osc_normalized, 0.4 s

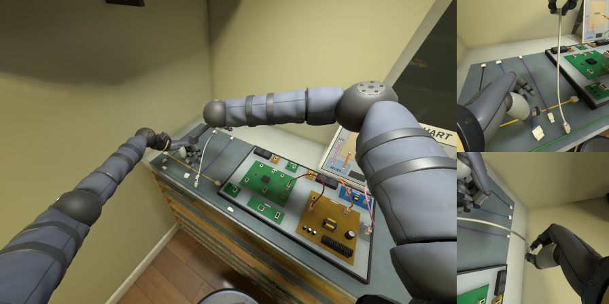R 664 -71 218, 29 -51 -81, 92 37 9, 0, tips 17 37 124, 16 59 127, 6 45 63, -10 43 56, -22 42 51. L 639 75 62, -39 -44 -81, -75 66 0, 14, tips 15 -26 125, 15 -67 125, 6 -44 74, -10 -40 66, -22 -39 60. Base. Camera 131 -9 626, 70 -8 -71, -11 -99 0

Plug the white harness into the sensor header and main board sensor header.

[-0.342, 0.124, 0.328, 0.167, -0.025, -0.348, 1.00, 0.000, 0.000, 0.000, 0.000, 0.000, 0.000, 0.000, 0.000, 0.000, 0.000, 0.000, 0.000, 0.000, 0.000, 0.000, 0.000, 0.000, 0.000, 0.000, 0.000, 0.000, 0.71, 0.000, 0.000, 0.000, 0.000, 0.000, 0.000, 0.000, 0.000, 0.000, 0.000, 0.000, 0.000, 0.000, 0.000, 0.000, 0.000, 0.000, 0.000]
